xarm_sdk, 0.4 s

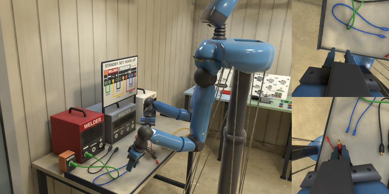R 419 34 989, -7 51 -86, 99 14 0, 13. L 407 398 982, 33 -9 -94, -26 -97 0, 34. Base. Camera 59 1505 1713, 24 -93 -29, -97 -25 3
right.set_servo_cartesian([419.1, 34.2, 989.0, 179.7, -30.8, 98.1])
right.set_gripper_position(116)
left.set_servo_cartesian([407.4, 397.9, 982.1, -179.9, -19.9, -15.0])
left.set_gripper_position(311)
base.move(0.0, 0.0, 0.0)

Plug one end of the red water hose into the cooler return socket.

right.set_servo_cartesian([438.1, -61.4, 1055.0, 179.9, -33.8, 69.9])
right.set_gripper_position(0)
left.set_servo_cartesian([407.5, 398.4, 981.8, -179.8, -19.9, -15.0])
base.move(0.0, 0.1, 0.0)
